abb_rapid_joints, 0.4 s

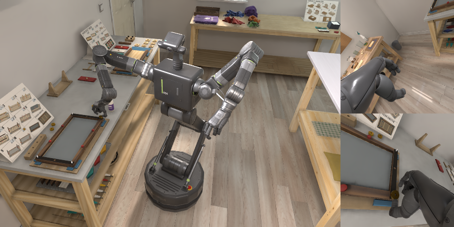R joints -46 119 31 128 73 -91 151, 348 -386 59, 5 6 -100, 1 -100 -6, 23, tips 16 20 107, 17 73 108, 7 43 74, -10 40 66, -21 39 59. L joints 22 147 -27 120 -19 37 146, 331 394 271, 0 0 -100, -95 30 0, 46, tips 15 -16 124, 24 -77 125, 6 -77 125, -10 -40 66, -22 -39 60. Torso joints 296. Base. Camera 1235 688 1119, -68 -40 -62, -52 85 1
T_ROB_R: MoveAbsJ [-45.5,118.6,31.4,128.1,73.1,-90.7,151.0], vmax, fine, tool0;
T_ROB_R: g_MoveTo 23.2;
T_ROB_R: Set_thumb [16.5,20.0,106.5];
T_ROB_R: Set_index [16.7,73.2,107.8];
T_ROB_R: Set_middle [6.6,43.2,74.0];
T_ROB_R: Set_ring [-10.0,40.1,66.2];
T_ROB_R: Set_little [-21.0,39.3,59.2];
T_ROB_L: MoveAbsJ [21.5,146.7,-26.9,119.8,-19.5,37.0,146.2], vmax, fine, tool0;
T_ROB_L: g_MoveTo 45.9;
T_ROB_L: Set_thumb [14.8,-16.1,124.2];
T_ROB_L: Set_index [23.7,-76.9,125.2];
T_ROB_L: Set_middle [5.7,-77.0,124.8];
T_ROB_L: Set_ring [-10.2,-39.9,65.7];
T_ROB_L: Set_little [-21.6,-38.9,59.8];
Set_torso [295.5];
Set_base [0.0,0.0,0.0];

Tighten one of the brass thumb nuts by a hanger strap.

T_ROB_R: MoveAbsJ [-44.8,118.5,31.6,128.4,73.7,-91.3,150.7], vmax, fine, tool0;
T_ROB_R: g_MoveTo 23.5;
T_ROB_R: Set_thumb [16.4,20.1,106.6];
T_ROB_R: Set_index [16.5,74.0,107.8];
T_ROB_R: Set_middle [6.6,43.3,73.8];
T_ROB_R: Set_ring [-10.0,39.3,65.4];
T_ROB_R: Set_little [-20.7,39.3,59.3];
T_ROB_L: g_MoveTo 46.0;
T_ROB_L: Set_thumb [14.9,-16.4,124.2];
T_ROB_L: Set_index [23.7,-76.2,125.1];
T_ROB_L: Set_middle [5.8,-76.9,124.9];
T_ROB_L: Set_ring [-10.4,-40.1,65.8];
T_ROB_L: Set_little [-21.3,-39.1,59.1];
Set_base [-0.1,0.0,0.0];
